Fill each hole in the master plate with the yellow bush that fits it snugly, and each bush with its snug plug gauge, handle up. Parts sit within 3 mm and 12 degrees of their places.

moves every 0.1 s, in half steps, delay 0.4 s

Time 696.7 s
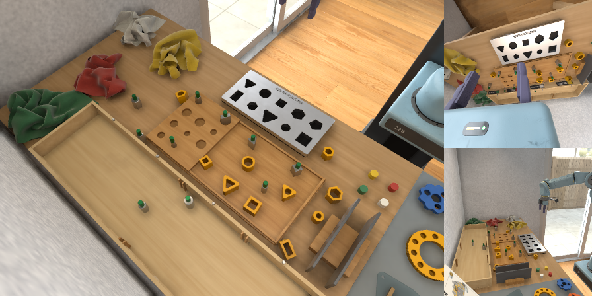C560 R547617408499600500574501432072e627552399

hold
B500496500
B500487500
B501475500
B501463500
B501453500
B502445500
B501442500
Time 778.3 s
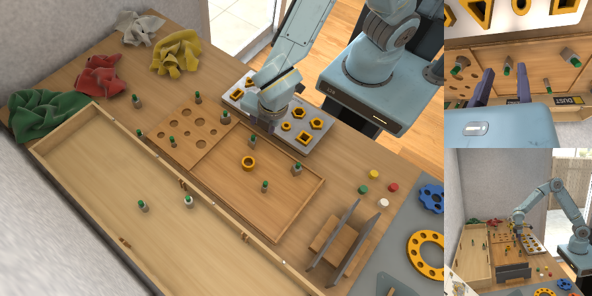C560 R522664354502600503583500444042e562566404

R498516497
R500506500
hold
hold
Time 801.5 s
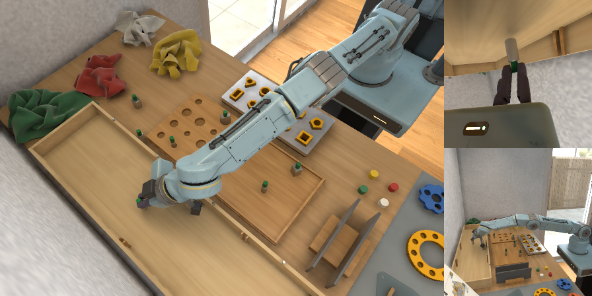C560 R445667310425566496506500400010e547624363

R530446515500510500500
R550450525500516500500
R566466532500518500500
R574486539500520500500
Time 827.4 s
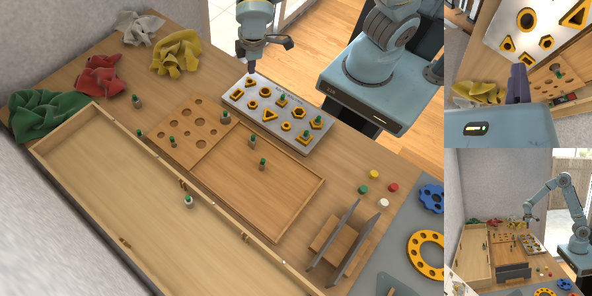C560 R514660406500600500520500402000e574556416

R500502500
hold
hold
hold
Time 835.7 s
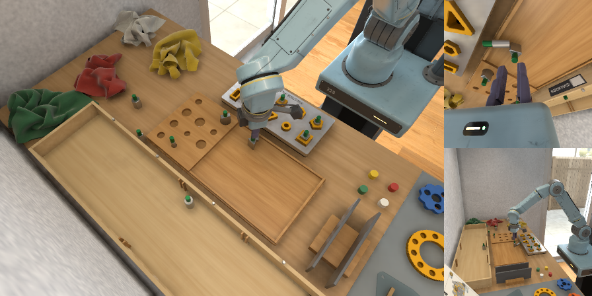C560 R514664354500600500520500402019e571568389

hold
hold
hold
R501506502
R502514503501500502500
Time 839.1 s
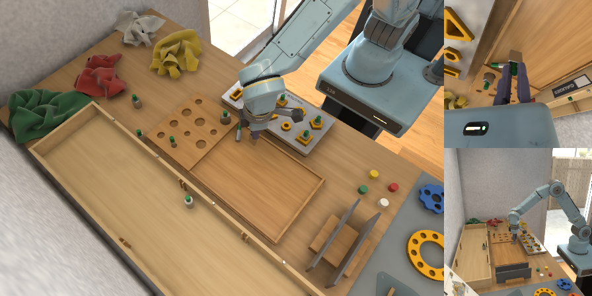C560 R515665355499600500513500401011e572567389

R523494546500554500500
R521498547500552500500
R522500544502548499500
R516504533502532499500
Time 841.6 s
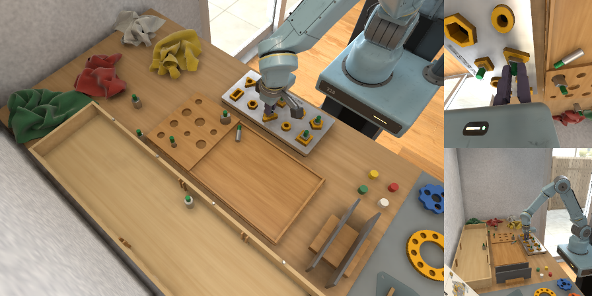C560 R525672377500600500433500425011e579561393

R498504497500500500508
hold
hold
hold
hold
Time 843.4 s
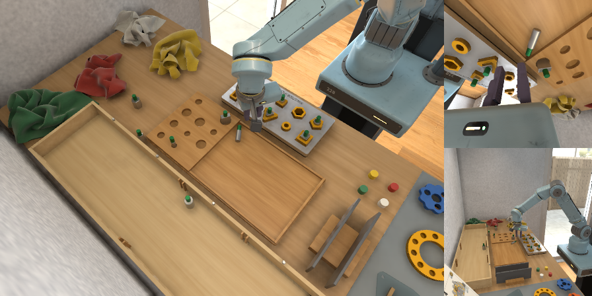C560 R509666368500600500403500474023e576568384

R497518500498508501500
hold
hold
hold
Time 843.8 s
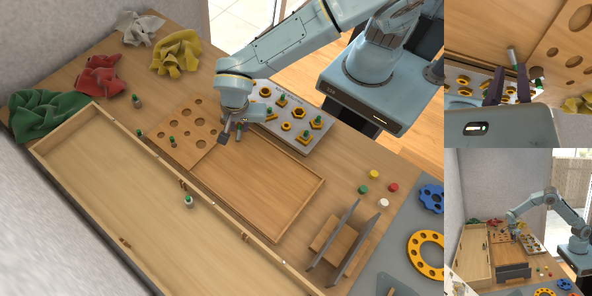C560 R501673364501600500401501510023e570578374

hold
R503508500500498500500
R504516502
R501524502
R501528502
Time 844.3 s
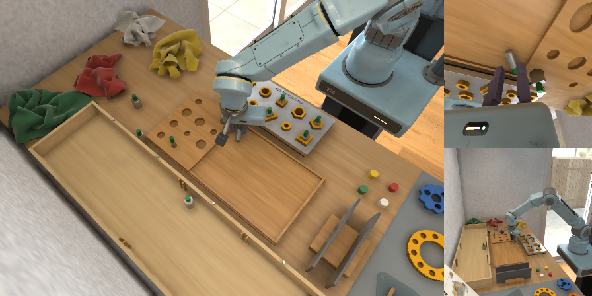C560 R501674364500600500401500513023e569580374

R500524500
R500512500500500500477
R500506500
R503502500
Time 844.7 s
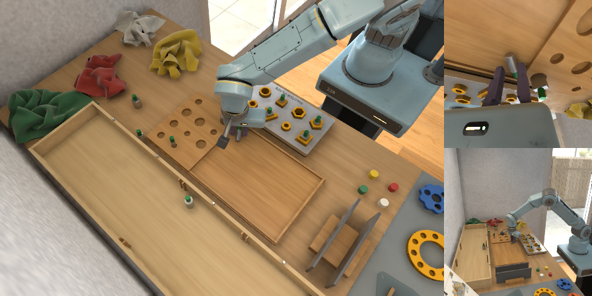C560 R502678364500600500401500512023e569581373

hold
hold
R500496500
R500490500
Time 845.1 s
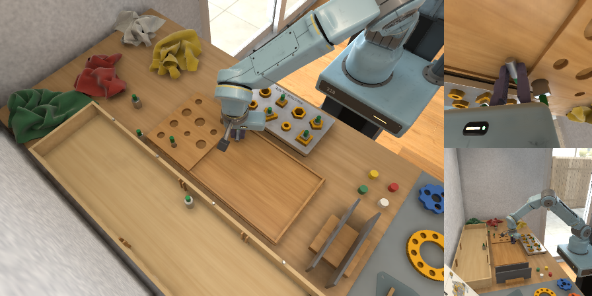C560 R502681364500600500401500512015e567582372

R500482500
R500476500
R500482500
R500494500
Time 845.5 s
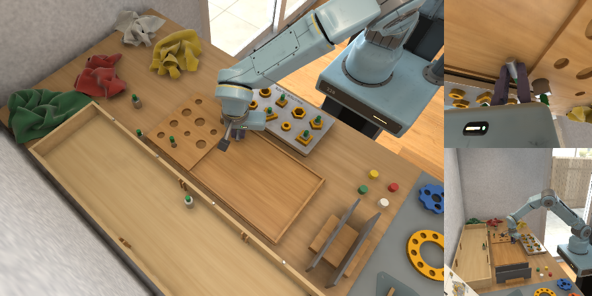C560 R502680364500600500401500512014e568582372

hold
hold
R503496490500484500500
R508492481500468500500
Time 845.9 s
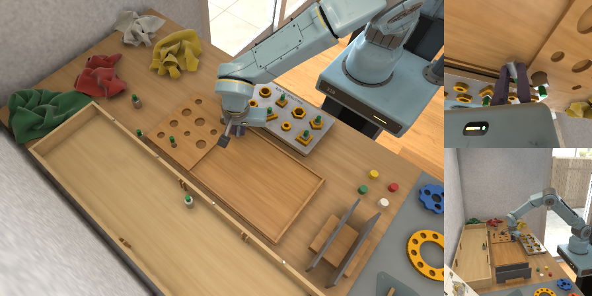C560 R502676364500600500401500512014e569580373

R510492474500458500500
R511496471500450500500
R512498470500446500500
R514498469500444500500
R513500467500444500500
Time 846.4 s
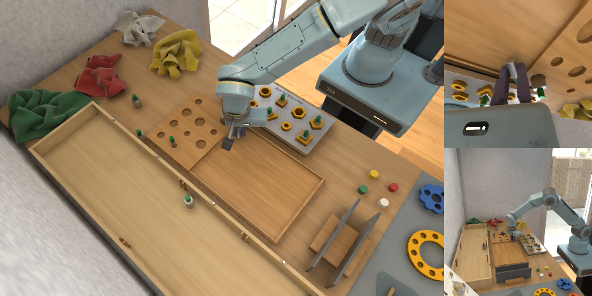C560 R503676362500600500400500500014e570579374

R511502469499444498500
R512506470499446498500
R512510473498448501500
R508516481498464501500
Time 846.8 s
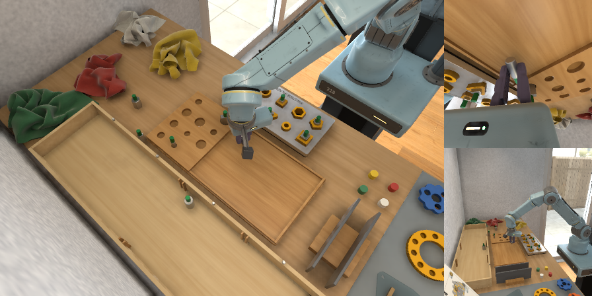C560 R506675355500600500408500460014e570578375

R503518490500480500500
R502516496
R502512499
R500510500500500500500
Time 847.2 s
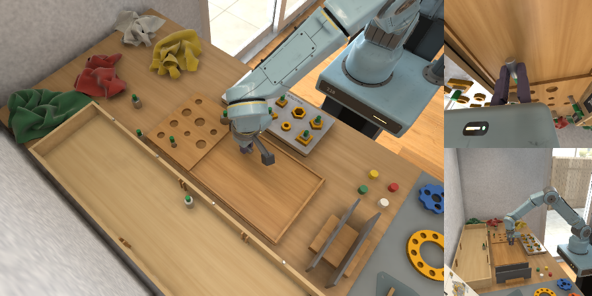C560 R508676349500600500432500426014e569578376

R500508500
hold
hold
R499502498500500500514
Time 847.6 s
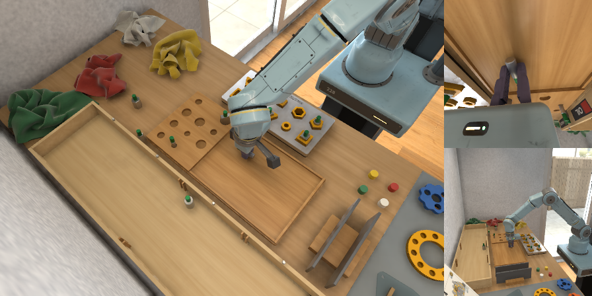C560 R509680347500600500439500421014e567580375

R498502497500500500508
hold
hold
hold
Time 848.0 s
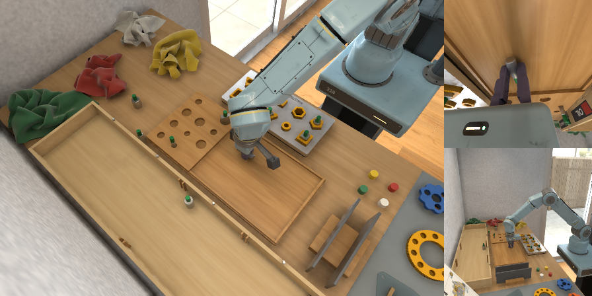C560 R509681347500600500439500420014e567580375

hold
hold
R498486501
R495474504498500497500
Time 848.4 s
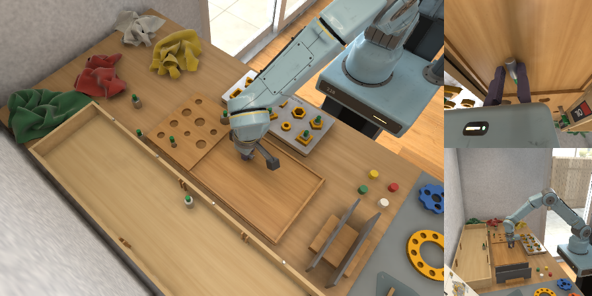C560 R508681347500600500439500420022e567581374

R494472505485500481500
R492478506472500464497
R489482509464500454500
R489484506462498451500
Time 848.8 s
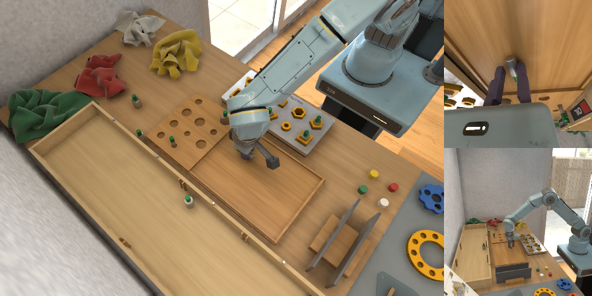C560 R508679347500600500439500420022e567580375

R489484506461498450500
R489486509462498451500
R491494507469500461500
R491504505479500473500
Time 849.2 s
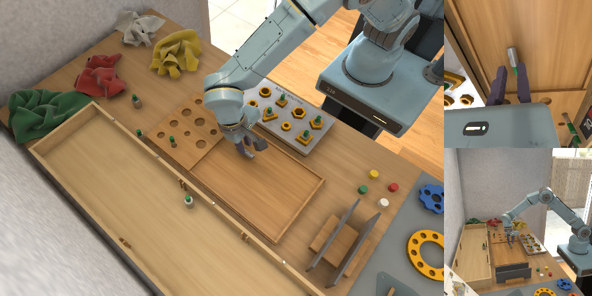C560 R506674349527594480439500420019e556580385

R496506501489500486500
hold
hold
hold
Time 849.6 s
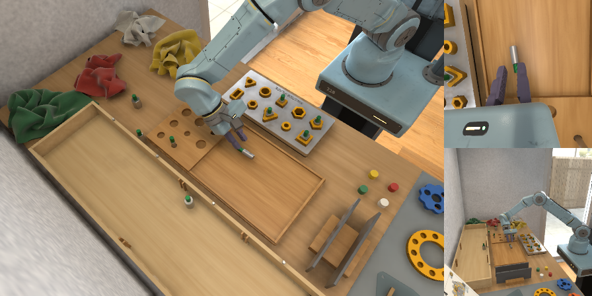C560 R504672350554574460440500420019e540589397

hold
R501508502
R501516502501500502500
R500522500
R500526500
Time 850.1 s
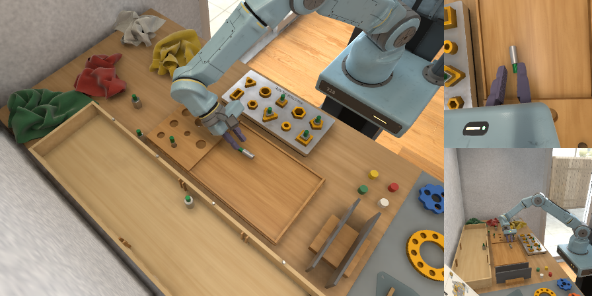C560 R504673350557571458440500420019e537592399

R501522502
R501514502500500500481
hold
R501502502
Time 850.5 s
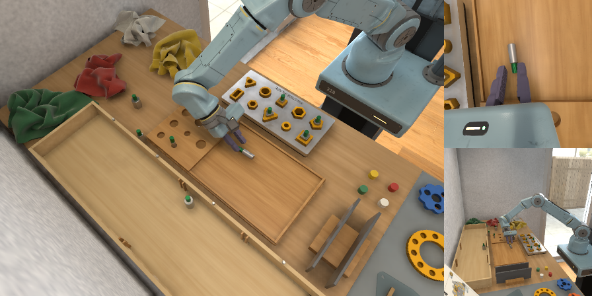C560 R504677350556571458440500420019e537593398

hold
R500498500
R500494500
R500490500
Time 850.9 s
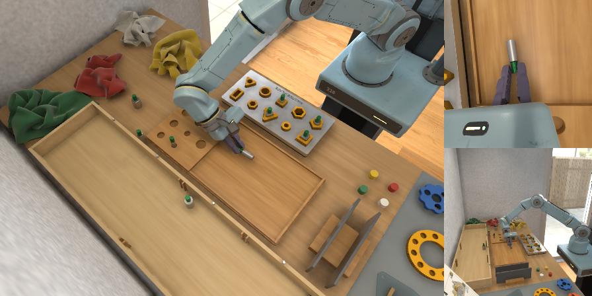C560 R504679351556571458440500420011e536595398

R500482500
R500478500
R500484500
hold
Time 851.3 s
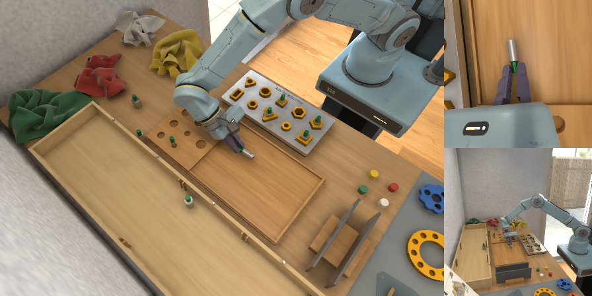C560 R504678351556571458440500420010e536595398

hold
hold
R499482506505504503500
R500466513516508510500
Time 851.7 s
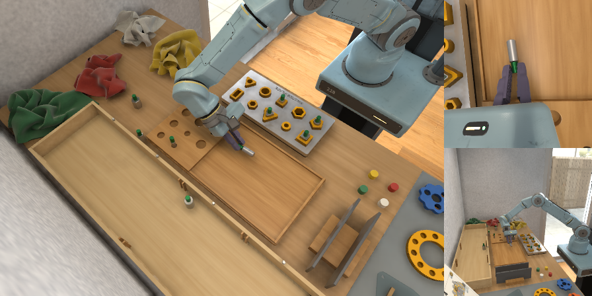C560 R504675351556571458440500420010e537593398

R503460530530512519500
R506464546543516525500
R508470559546518530500
R507478568550518532500
R508486572550518532500
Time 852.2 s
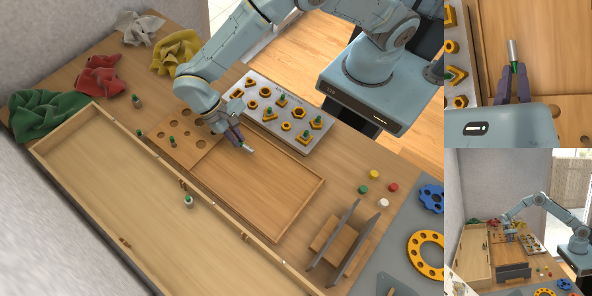C560 R504671352552575460438502422010e540588398

R509490574550520532500
R511492575550520532500
R509494577549520530500
R509494577549520530500
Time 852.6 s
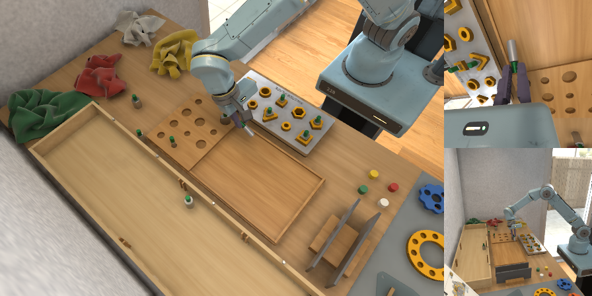C560 R506665364530594483426512433010e556575394

R511494575550520532500
R512494574552518531500
R512492574552518531500
R512492574549520530500
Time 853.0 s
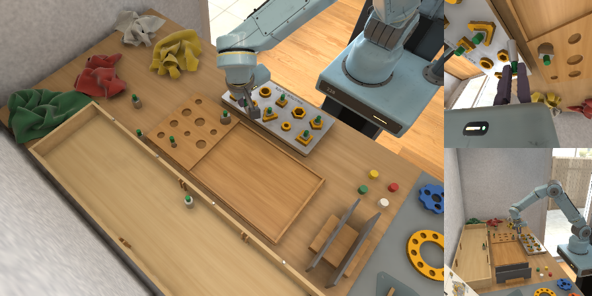C560 R508663381507599516414514450010e571568388

R513494571545518528500
R508502552529510518500
R507510528513504507500
R503508513
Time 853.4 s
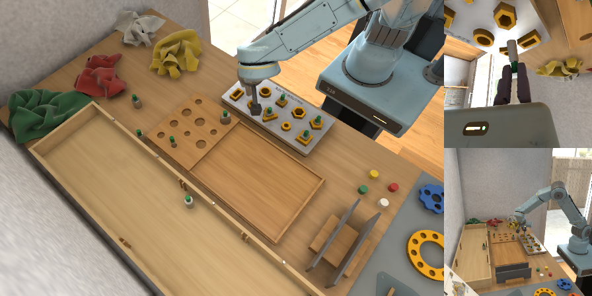C560 R510661397490586550406508468010e582571376

hold
hold
R500502500
hold
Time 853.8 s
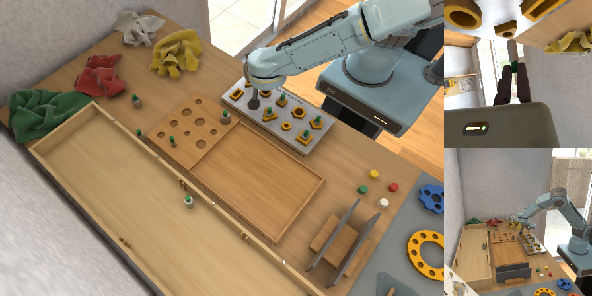C560 R512662409484571568403500477010e586578366

hold
hold
R502500499
R503502500
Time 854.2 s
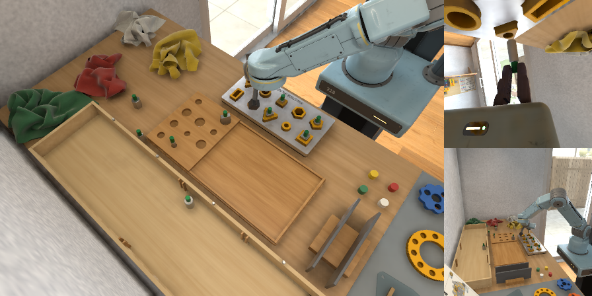C560 R512662409484571569403500477010e586578366

R504504499
R504508499
R502510499
R500510500
R500510500
R500510500
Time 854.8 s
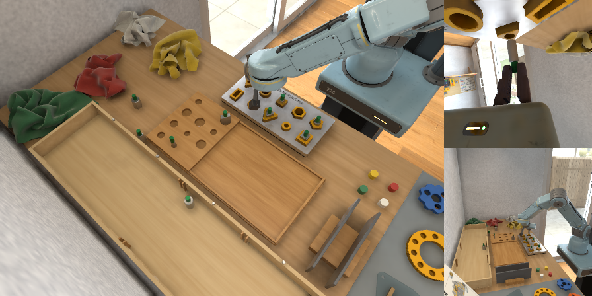C560 R513663409484571569403500477010e586578365

R500514500
R500520500
R500522500
R500520500
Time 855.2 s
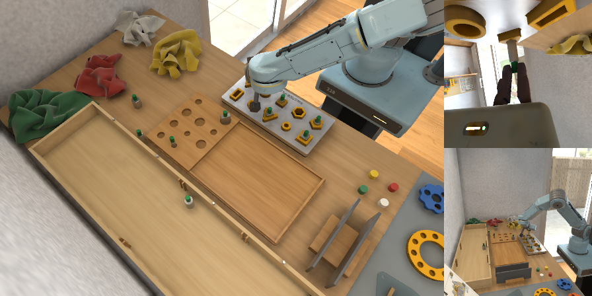C560 R513665409484571569403500477010e585580364

R500514500
R500508500
hold
hold
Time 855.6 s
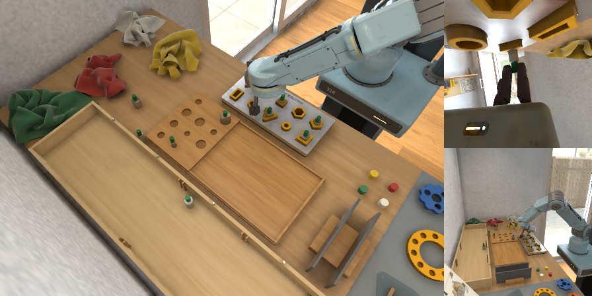C560 R513669409484571569403500477010e584582363

R500502500500500500515
R497502500500500500508
R497502500
hold
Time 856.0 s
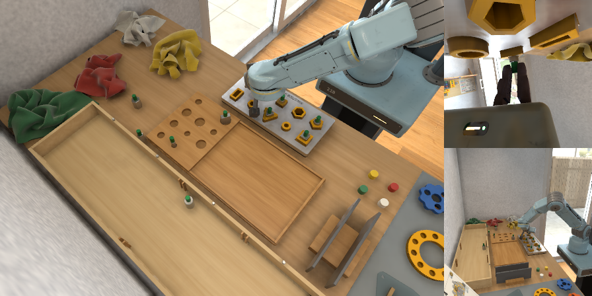C560 R513671409484571569403500477010e583583362

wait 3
R500486500
R494470499
R474468495497494500500
R447474491498486497500
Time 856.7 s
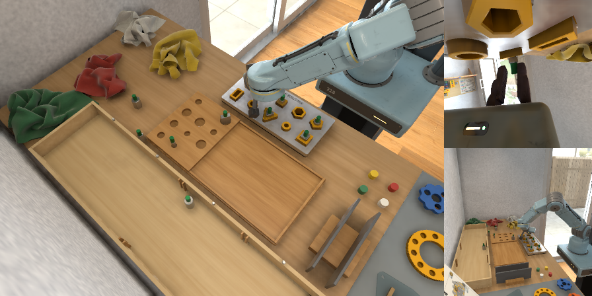C560 R513671409484571569403500477018e583584362

R421484486496476495500
R404494481493466495500
R396498480493462495500
R393500480493462495500
